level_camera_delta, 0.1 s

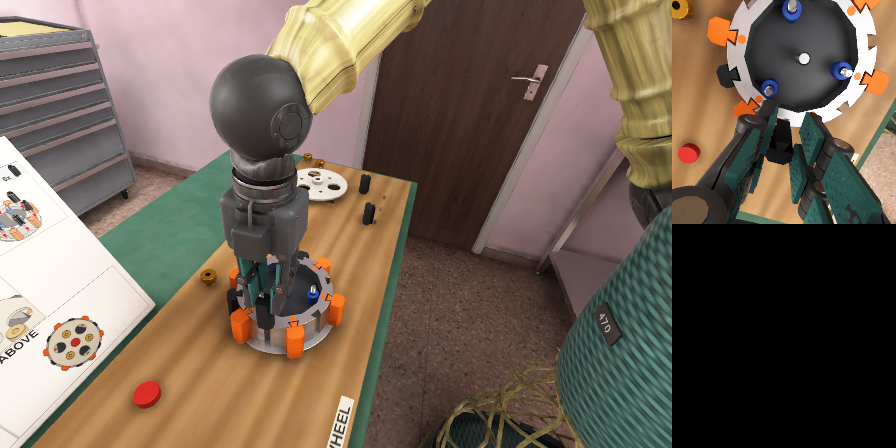R -54 328 284, 0 100 0, 97 0 -24, 22. Camera 463, 6 60 80, 99 -10 0

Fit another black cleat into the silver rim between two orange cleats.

R499502499500500500478
